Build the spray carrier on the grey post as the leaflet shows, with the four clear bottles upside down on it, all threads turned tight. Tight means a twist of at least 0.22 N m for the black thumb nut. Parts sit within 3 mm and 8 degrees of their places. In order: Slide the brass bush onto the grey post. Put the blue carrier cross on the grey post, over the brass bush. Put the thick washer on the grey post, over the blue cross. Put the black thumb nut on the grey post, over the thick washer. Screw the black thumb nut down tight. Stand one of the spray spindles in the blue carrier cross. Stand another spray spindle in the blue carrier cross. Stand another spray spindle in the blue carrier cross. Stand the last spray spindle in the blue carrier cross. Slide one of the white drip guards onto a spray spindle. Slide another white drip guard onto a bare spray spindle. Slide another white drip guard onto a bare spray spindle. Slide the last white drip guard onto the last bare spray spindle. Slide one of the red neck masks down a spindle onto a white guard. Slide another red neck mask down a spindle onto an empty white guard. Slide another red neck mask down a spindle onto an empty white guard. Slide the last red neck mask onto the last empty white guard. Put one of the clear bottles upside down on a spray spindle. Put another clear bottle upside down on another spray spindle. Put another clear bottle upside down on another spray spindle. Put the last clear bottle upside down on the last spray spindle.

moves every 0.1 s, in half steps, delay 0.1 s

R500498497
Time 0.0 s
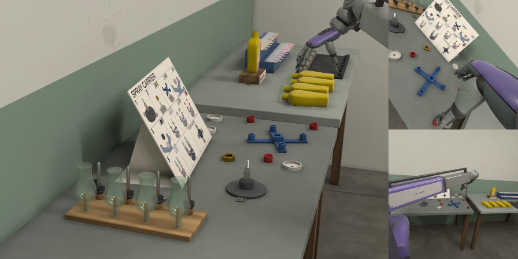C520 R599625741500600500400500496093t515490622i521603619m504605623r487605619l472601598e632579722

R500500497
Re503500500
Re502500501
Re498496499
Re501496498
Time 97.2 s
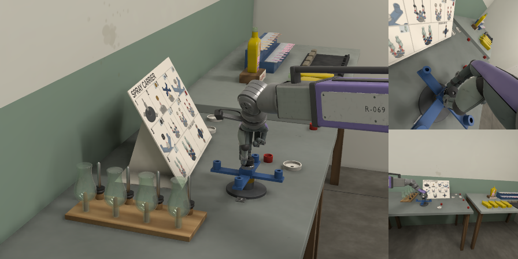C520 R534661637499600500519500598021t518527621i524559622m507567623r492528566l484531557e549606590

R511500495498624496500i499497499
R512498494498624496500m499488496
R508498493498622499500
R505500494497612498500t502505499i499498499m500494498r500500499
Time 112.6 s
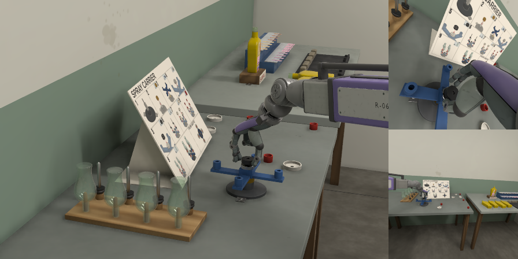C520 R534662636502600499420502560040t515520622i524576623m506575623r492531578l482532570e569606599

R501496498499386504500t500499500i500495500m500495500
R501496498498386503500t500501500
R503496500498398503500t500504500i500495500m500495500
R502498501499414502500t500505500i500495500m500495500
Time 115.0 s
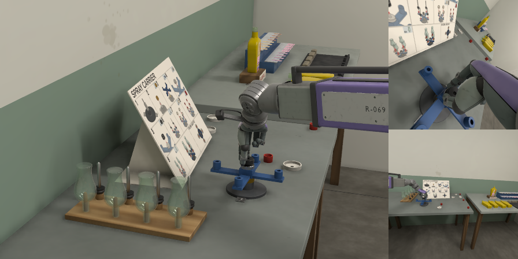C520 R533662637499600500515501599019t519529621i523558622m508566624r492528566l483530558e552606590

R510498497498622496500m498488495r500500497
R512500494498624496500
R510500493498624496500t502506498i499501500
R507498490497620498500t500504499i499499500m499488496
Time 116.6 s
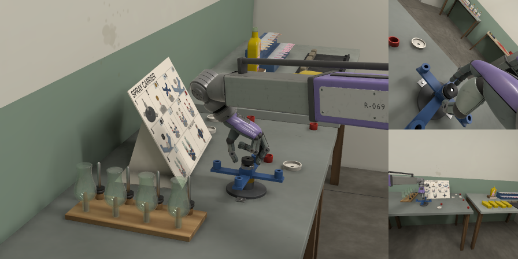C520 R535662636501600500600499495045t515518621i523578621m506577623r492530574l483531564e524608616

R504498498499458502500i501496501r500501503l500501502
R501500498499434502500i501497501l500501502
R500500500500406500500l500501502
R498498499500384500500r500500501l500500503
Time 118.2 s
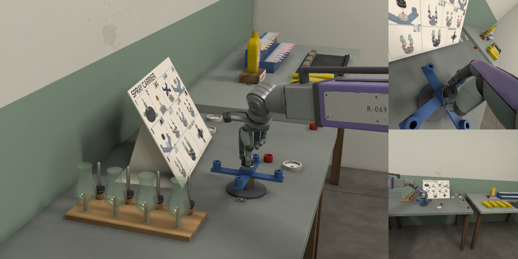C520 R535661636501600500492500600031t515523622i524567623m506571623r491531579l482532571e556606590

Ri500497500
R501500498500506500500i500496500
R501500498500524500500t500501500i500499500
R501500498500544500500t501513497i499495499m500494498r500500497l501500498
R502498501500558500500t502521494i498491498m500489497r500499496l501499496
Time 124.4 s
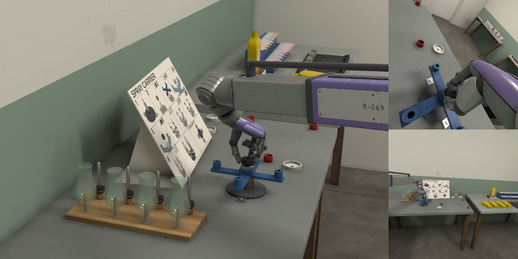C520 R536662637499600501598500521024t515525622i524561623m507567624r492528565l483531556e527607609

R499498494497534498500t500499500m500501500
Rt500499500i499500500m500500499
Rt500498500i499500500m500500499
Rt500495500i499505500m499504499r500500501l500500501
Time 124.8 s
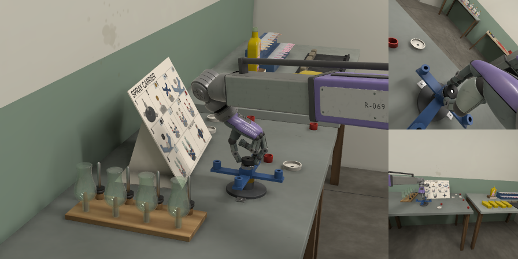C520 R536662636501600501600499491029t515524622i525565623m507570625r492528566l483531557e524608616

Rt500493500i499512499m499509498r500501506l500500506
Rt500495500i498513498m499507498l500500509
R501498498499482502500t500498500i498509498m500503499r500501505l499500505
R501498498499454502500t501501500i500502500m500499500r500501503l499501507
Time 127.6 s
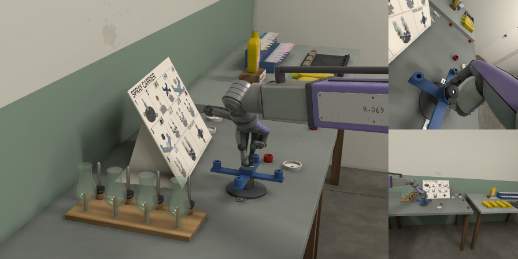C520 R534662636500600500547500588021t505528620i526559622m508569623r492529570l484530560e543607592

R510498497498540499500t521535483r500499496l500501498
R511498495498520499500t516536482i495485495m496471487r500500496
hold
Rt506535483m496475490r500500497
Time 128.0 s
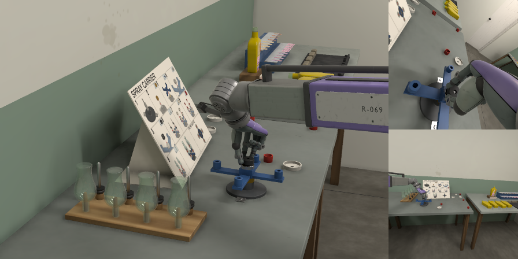C520 R534662637500600501565499576018t514530621i525556621m508570623r492528566l483531557e536607595

Rt505534484m498477491
R513498492498502499500t503517494i498494498m500489496r500500499
R513498492498498499500t501500500i500501500m502500500r500500501
Rt502500500m501501500
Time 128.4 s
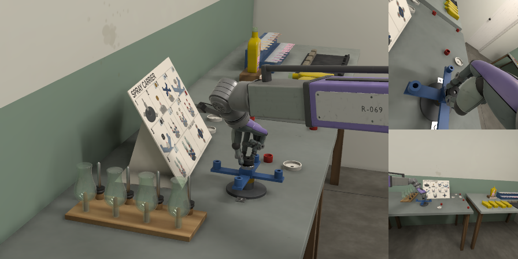C520 R534662637501600500564499577019t513529621i525556622m506570624r492528566l483531557e536607595

R512498494500500500500t501500500i500501500m501501500
R512498494500492500500t500500499
R511498495500478500500t500499499i499501500m500501499
R511498495498460499500t500495499i499505501m500505499r500500501l500500501
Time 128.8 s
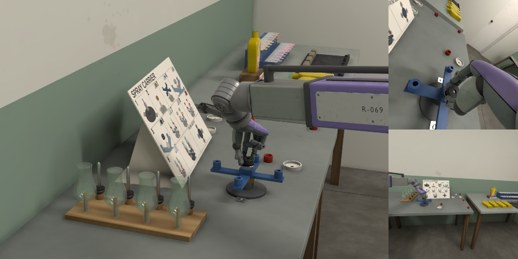C520 R534662637500600500558499581023t514527621i526558622m507572624r492528567l483531557e538607594

R510498497498444499500t501495501i497509502m499505499r500502509l499501508
R508498496500432500500t501498502i497502501m499494500r499503511l499502513
R504498498499428502500t501498502i498501500m499494500
R500498497499432502500l500501507
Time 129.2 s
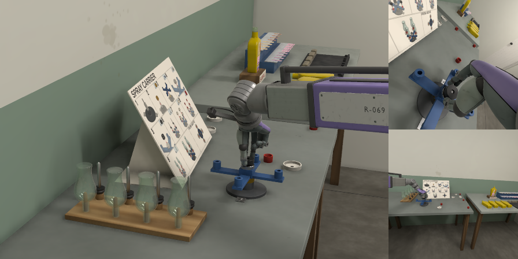C520 R535662636501600500527500596031t515523622i524566623m506573623r491530575l482532566e546607591

R501500498500442500500m500496500
R501498498502458501500m500494500
Rm500497500
Rt501517495i498490498m500493497r500499497l500500499
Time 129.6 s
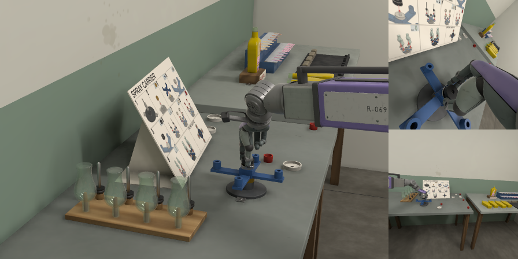C520 R535662636501600500493500600029t515522622i524565623m506567624r491532579l482532570e555607590

Rt503531488i497483495m500487493r501499496l501499496
Rt504534486i497481494m499484492
Rr500499496l502499496
R501498498t504533486i497481494m499483493r500499496l502500496
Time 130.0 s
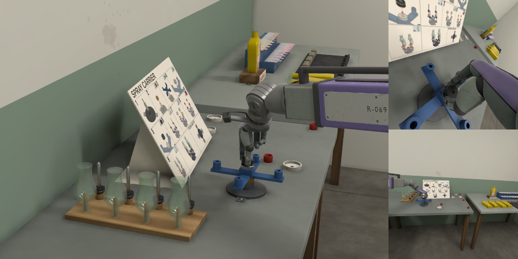C520 R535662636500600500492500600023t515526621i523563623m506566622r492531575l483531566e556607590

R501498498500504500500t505535484i497480493m500482492r500499496l501500496
R501498498500524500500t505536483i497479493m500481492r500499496l501499496
R503498500500544500500r500499496l500499496
R503498500500558500500r500499496l500500496
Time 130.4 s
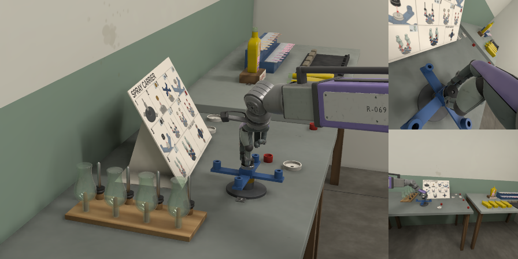C520 R534662636500600500501500600023t513527621i524562623m506567623r492529571l484531561e555607590

R504498501500562500500
R506498499501564498500t511536483i497481494m499479490r500499496
R507498498500564497500t515536483m499477490r500500496l500500498
R507498498498564499500
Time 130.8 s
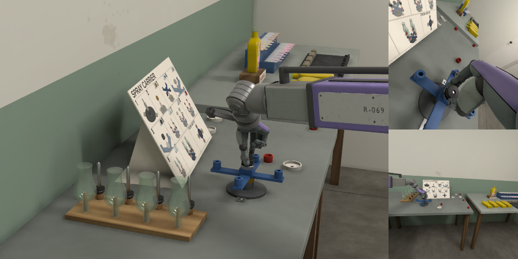C520 R534662636500600501539499592021t505528621i525559622m506568623r492528567l483531558e545607591

R507498498498558499500t520536482i495484494m499477489r500500497
R508496496500540500500
Rt526536482m498476489r500500497
hold
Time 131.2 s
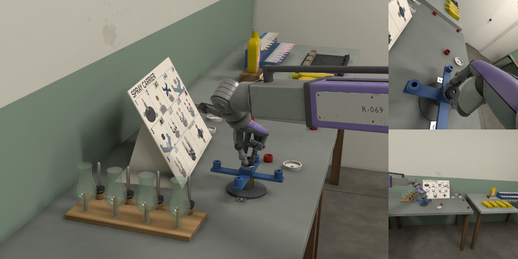C520 R534662637500600501565499576018t501529619i526556622m506569623r492528565l483531556e537607595

Rt528536481i494485494m499475488
R508496496
R508496496498516499500i493483493m495474487
R508496496498536499500i493482493m494473486
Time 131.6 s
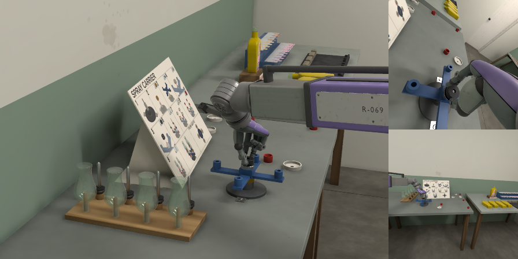C520 R534662637500600501565499576020t503529620i527558622m512569623r492528564l483531556e537607595

R510498497498552499500t512534484i494485495m493478491
R513496489497558500500t496527486i495483493m495474490
R506496485499546502500t493516493i496483493
Rt494518492i495483493m501476491
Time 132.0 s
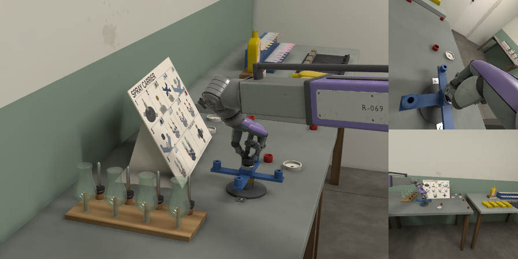C520 R535661638500600501586499550000t528547615i526553621m501565623r492528564l483531556e530607602

R503500485498510499500t493520490i493483493m504475490
Rm503475489
Rt492521488i493481491m497473488
Rt493520489i493482492m501474488r500501499l500500501
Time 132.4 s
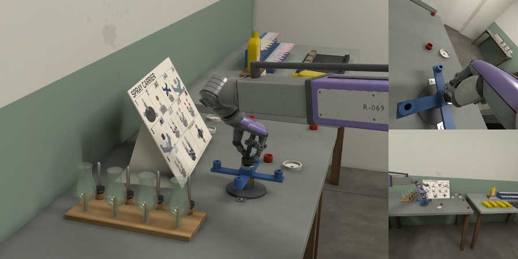C520 R536661638501600501588499547000t530549615i526553621m504563624r492528564l483531556e530607603

R497502488497496500500t491508496i496490496m501483492r500500503l500501504
R497504488497494500500t488486504i499507501m500500497r499502510l500501511
Rt486471506i499518502m501511498r499501508l500501512
R497502488499492502500t486470507i499518501m500512498l500500507
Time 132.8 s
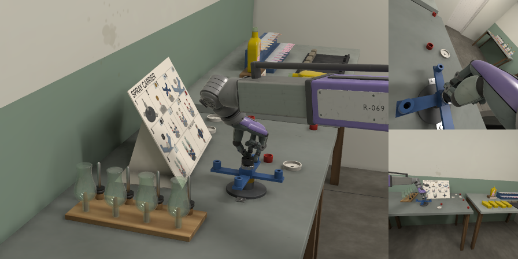C520 R536661638501600501587499549000t531550614i525558622m507565624r492529570l483531562e530607603

R497502488499474502500t483464509i499514501m500511499r500501503
R497504488499450502500t480459509m500504500r500501503l500501502
R497508490497424500500t478460506
R499512492496404499500t482481507i500497500r500501503l500501504
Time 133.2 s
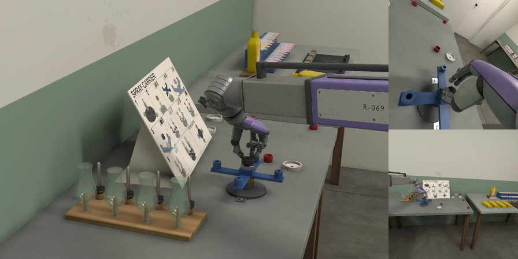C520 R535660637500600501576499565028t526533618i524575623m507576623r492531576l482532567e533606599

R499504494498392499500t495489500i500493500m500496500
R500498497500394500500t504494500i500493500m500495500
R501496498502406501500i500493500
R501498498502426501500i500493499m500495500
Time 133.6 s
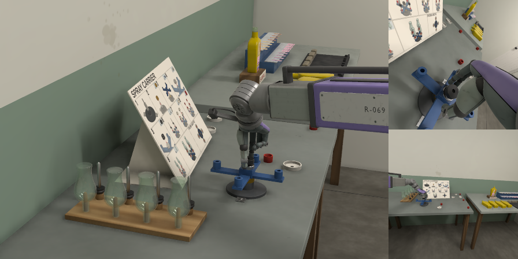C520 R534662636501600499519501598047t513508622i524569623m507572623r492532578l482532570e547607590

R501498498502454501500t501498500i500493499m500495500
Ri500497500m500495500
Ri499500500m500498500
Rt501511499i499496499m499496498r500499498
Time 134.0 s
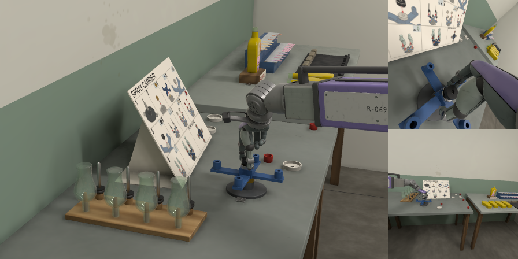C520 R535662636501600500492500600047t515505622i524564623m507568623r492532578l482532570e556606590

Rt502525497i498488497m499490496r500499496l501500497
Rt503538492i497481494m499483493l501499496
Rt503532491i497481494m499482492r500499496l502499496
Rt502526490i497478492m499477491r500499496l502499496
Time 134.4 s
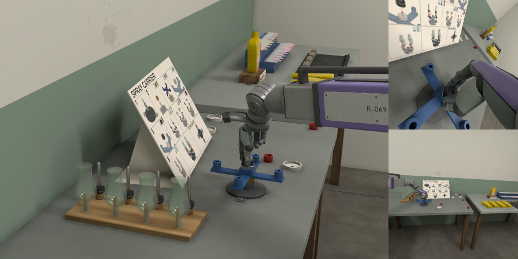C520 R535662637501600500492500600024t516525621i523561622m506565622r492531575l482532567e556607590

R502498497t503528489i496476491m499476491r500499496l501500496
R505498496r500499496l501499496
Rt503529488i492482493m501476489r500499496l501499496
Rr500499496l501500496
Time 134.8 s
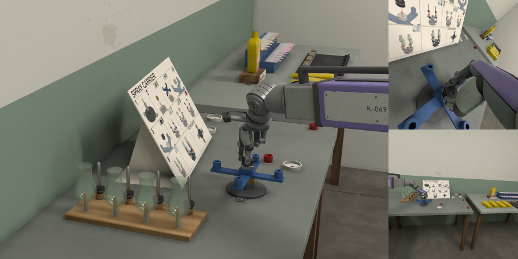C520 R535661637501600500492500600021t517525621i529557622m509564623r492530571l484531562e556606590

R504500495
Rt504529488r500499496
Rm502475488r500500496l500500498
hold
hold
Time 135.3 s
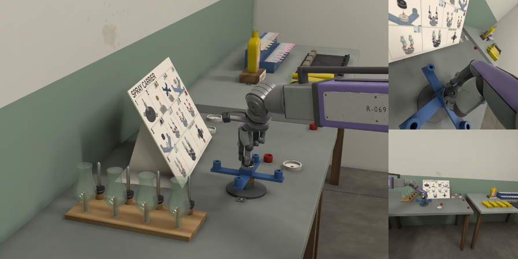C520 R534661636501600501491499600021t515525621i526558622m503564624r492528567l484531558e556606590

Ri494479492r500500497
hold
hold
hold
hold
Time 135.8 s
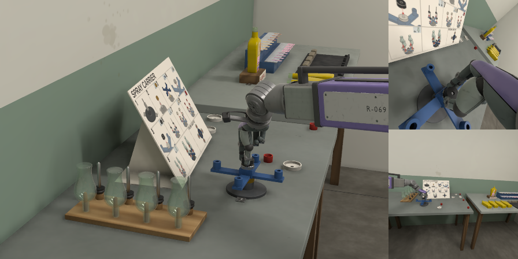C520 R534661637501600501491499600022t515525621i524558622m507564624r492528565l483531556e556606590

R508500496499524502500
R511500495499550502500
R511500495498566499500
R511500495500564497500t509530487i497482493m498475487
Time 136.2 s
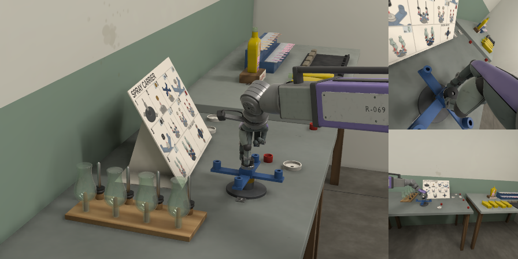C520 R534661637499600500510500599022t511524621i523557622m507565624r492528565l483531556e553606590

R512500494500544497500t508529488i496481492m498476488
hold
R512500494498508499500i493486494m498474487
R508498496t510536485i490481492m503473488
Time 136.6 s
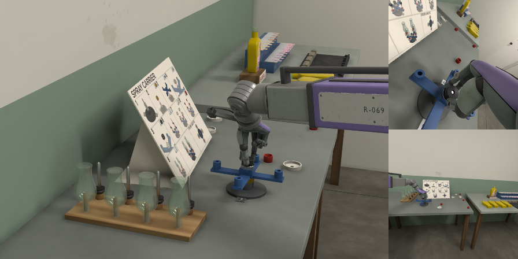C520 R535662637500600501533499594019t509526620i529555621m501564624r492528565l483531556e546607591

Rt510535485i488475488m503468486
R508498496498514499500
R508500496500534500500
R506500495500550500500
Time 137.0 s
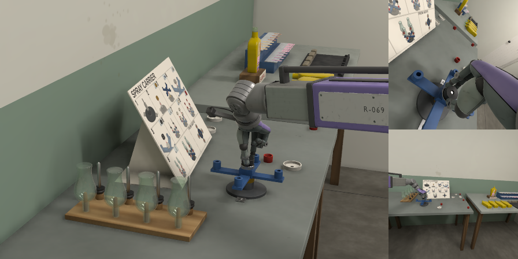C520 R535661637501600500538499593020t509525621i528555621m505564626r492528565l483531556e545607591

R508500493499556502500
R509500494499546502500
R510498493499528502500t517536485i489476487m497466482
Rt516535485i491480490m498467483
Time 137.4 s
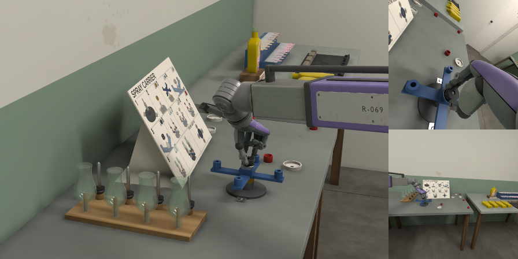C520 R535662637501600501564499577018t502526619i527552620m507565627r492528565l483531556e537607595

hold
hold
R509498492497498500500t509519496i495490496m499482494r500500499
R509498492497494500500t501500500i501500500m501500500r500500501
R509498492499494502500t500499500m501500500r499500500
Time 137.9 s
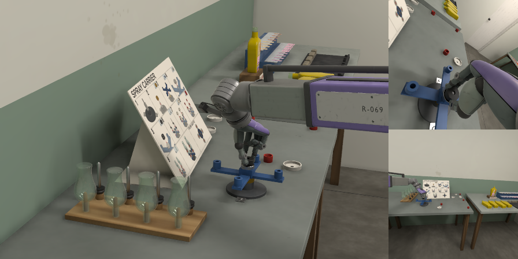C520 R535662637501600501564499577018t502526619i527553621m506565627r492528565l483531556e537607595

Ri499500500m501500499r500500499
Rt499498500m500499499r500500499
Rt500498500i497499500m500499499
Rt501495500i497502501m499502499r500500501l500500501
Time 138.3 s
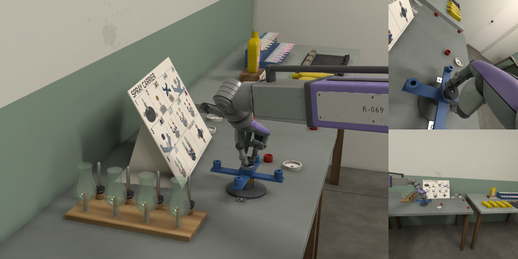C520 R535662637500600500562500579023t502525620i529556622m507569627r492528565l484531556e538607594

Rt506494501i495507501m499504496r500500503l500500506
Rt509493502i493514501m499506495r499502506l500499507
Rt510492502i493520500m500506496r499502508l499501509
Rt507493501i493520498m500505499r499501505l499501505
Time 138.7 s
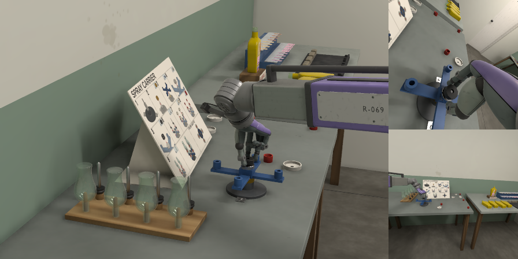C520 R536662636500600500562500578040t510517621i523570624m506575622r492530571l483530563e539607594

Rt504496501i499510499r500500505l500501504
Rt502499501i502501500m500501501r500501503
Rt502501500i503496501r500501503l500501502
Rt501502500i502496500m500499500l500502505
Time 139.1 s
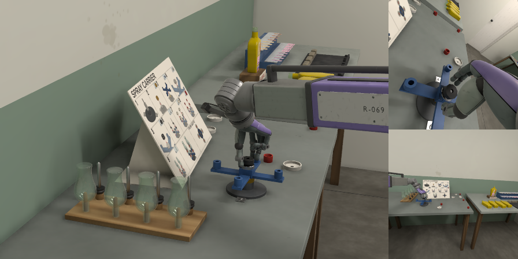C520 R536662636500600500562500578050t514513622i522580623m506578623r492530576l483531566e539607594

Rt501503500i501498500
Rt500503500
Rt500503500
Rt500503500l500500501
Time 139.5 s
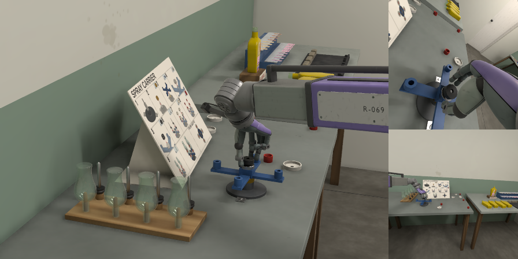C520 R536662636500600500562500578045t515517622i524577623m506577623r491531578l482532570e538607594

R502492501
R502484501
R500470497500498500500
R495458494500494500500
R487456483500486500500t500503500i500497500m500497500
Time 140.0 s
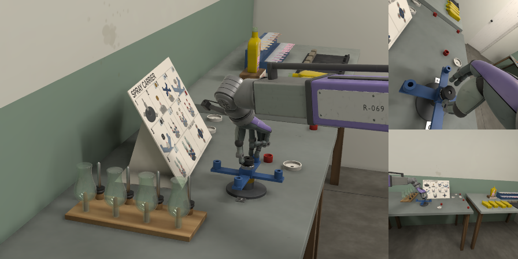C520 R535658636500600500562500579043t515518622i524577623m506577623r491531578l482532570e539603594

R477464473500476500500t500505499i500498500
R469478465500468500500t501517496i499491499m500492498r500499497l501500498
R462488460500462500500t500501500i500499500m500499500r500500499l500500501
R462494460500460500500t501508498i500495500m500495499r500500498l500500499
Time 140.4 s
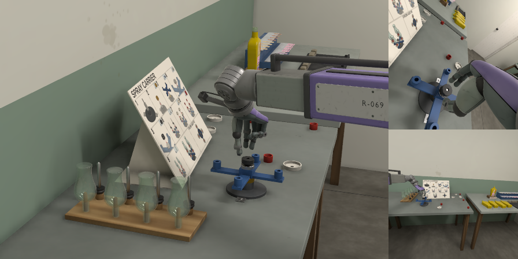C520 R532652632500600500550500586034t515524621i524574623m506573623r491531578l482532570e539599589

R462498457500460500500t499492502i500503501m500503501r500501501l500500502
R462498457500460500500i500502500
R462500457500460500500r500500501
R462498457499460502500
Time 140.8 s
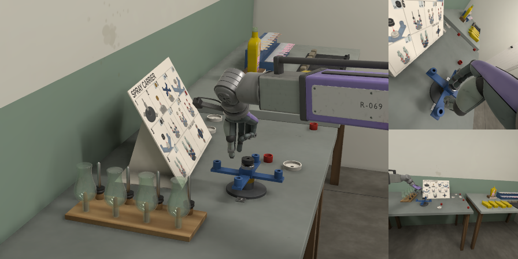C520 R524652624501600500526499597033t515524622i523572623m506572622r492532578l482532570e539598580

R462500457499460502500
R462498457499460502500
R461500459500460500500
R462500460499460502500
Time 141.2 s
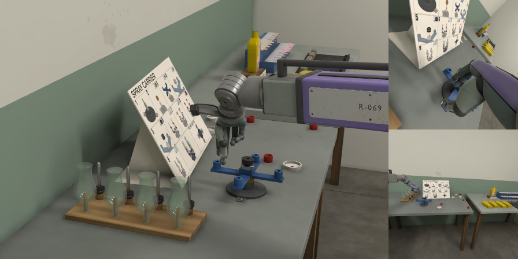C520 R517652616501600500499500600037t515521622i523574623m506574623r492531579l482532571e540598572

R464500458499460502500
R464498458499460502500
R462498457500460500500
R461498459499460502500
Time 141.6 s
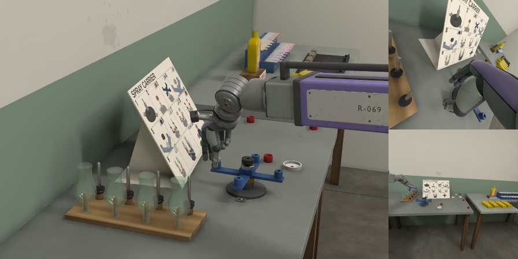C520 R508652607501600500469500595037t515521622i524574623m506574623r492531579l482532571e540598566

R462500457499460502500
R464500461499462502500
R466500462499464502500
R469498468499468502500
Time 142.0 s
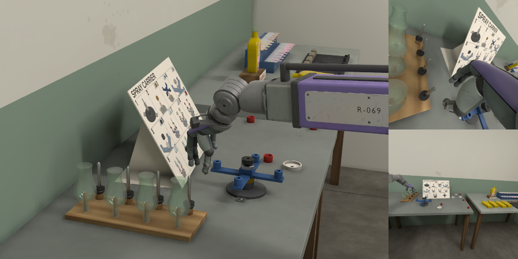C520 R502652599501600500448500586037t515521622i524574623m506574623r492531579l482532571e540598563

R474498471500472500500
R483498480500482500500
R493498490499490502500
hold
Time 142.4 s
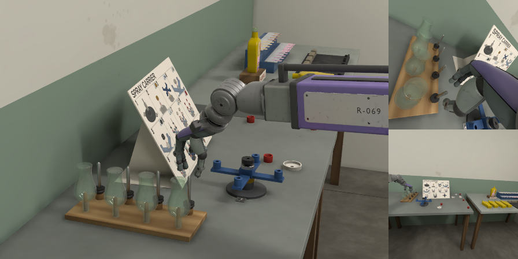C520 R496652594501600501433500575037t515521622i524574623m506574623r492531579l482532571e538598561

hold
R502500501
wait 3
R503500500
hold
hold
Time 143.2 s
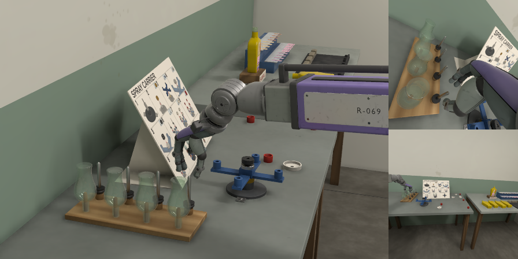C520 R496652593500600500432500574037t515521622i523574623m506574623r492531579l482532571e539598562

R502498501
hold
R502504501
R502530501
R500562503
R500578503
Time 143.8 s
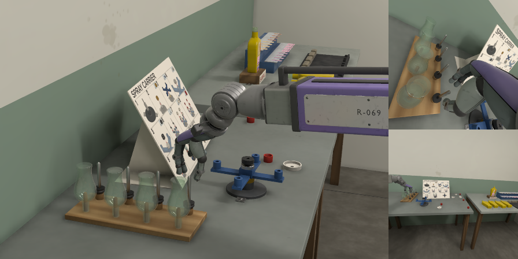C520 R496655593500600500432500574037t515521622i524574623m506574623r492531579l482532571e539600562

R502578501
R503568500
R503556500t500503500m500499500
R502538501t500506500i500496500m500495500
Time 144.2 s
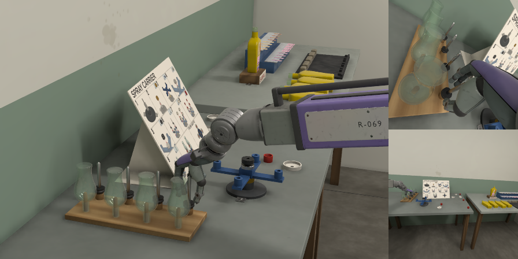C520 R496670594500600500432500574037t515521622i524574623m506574623r492531579l482532571e538612562

R500522500
Rt500505500m500495500
Rt500505500i500497500m500495500
Ri500497500m500495500
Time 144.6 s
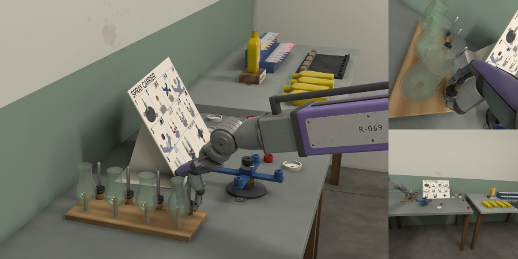C520 R496674594500600500432500574027t515527622i523570623m506568623r492531579l482532571e538617563

R502498501t500499500i500497500m500495500
Ri500497501m500501500
Ri500497500
Ri500495500
